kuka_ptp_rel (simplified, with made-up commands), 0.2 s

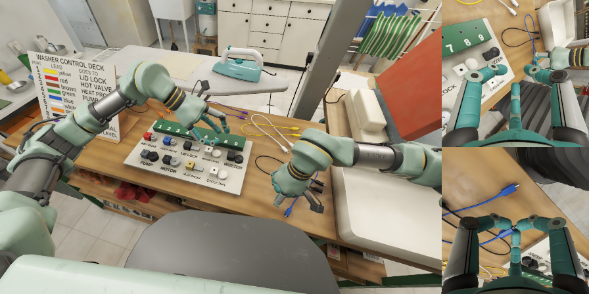R joints 72 42 -88 131 -141 107 144, 358 -149 873, 0 5 -100, -1 100 5, 10, tips 0 -16 132, 10 5 131, -11 7 132. L joints 62 40 -54 109 -109 87 -55, 472 57 1010, 0 -71 -71, 0 -71 71, 34, tips 0 25 147, 21 -12 146, -21 -12 146. Torso joints 379. Base. Camera 102 10 1408, 62 7 -78, 12 -99 0

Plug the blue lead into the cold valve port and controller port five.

R: PTP_REL {A1 0.36, A2 1.58, A3 0.81, A4 -0.36, A5 2.23, A6 -1.99, A7 -4.93}
R: GRIP(0.0)
L: PTP_REL {A1 -0.03, A2 0.04, A3 0.02, A4 -0.04, A5 0.05, A6 -0.01, A7 -0.09}
L: GRIP(34.2)
